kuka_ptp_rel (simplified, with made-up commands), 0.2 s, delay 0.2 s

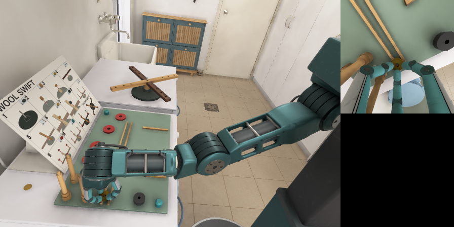R joints -107 63 39 -39 -91 -106, -28 591 34, 0 0 -100, -88 -48 0, 17, tips 0 -19 152, 18 11 152, -8 5 152. Torso joints 589. Base. Camera -372 438 621, 81 -5 -58, 2 -99 12

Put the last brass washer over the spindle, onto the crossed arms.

PTP_REL {A1 0.20, A2 -0.03, A3 4.54, A4 -0.11, A5 -3.35, A6 -2.97}
GRIP(1.9)
